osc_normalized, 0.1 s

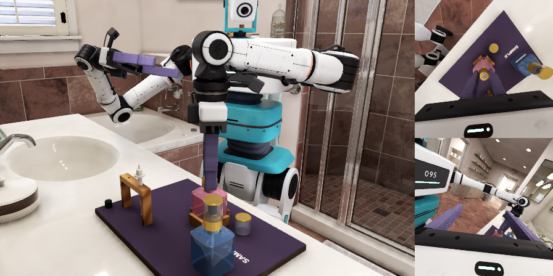R 389 -62 1193, -17 98 -7, 93 18 32, 128. L 577 208 1003, 0 0 -100, 81 59 0, 31. Base. Camera 1109 541 1295, -80 -51 -31, -54 84 1

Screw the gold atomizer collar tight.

[0.000, 0.000, 0.000, 0.000, 0.000, 0.000, -1.00, 0.000, 0.000, 0.000, -0.001, -0.001, -0.290, 0.98, 0.000, 0.000, 0.000]
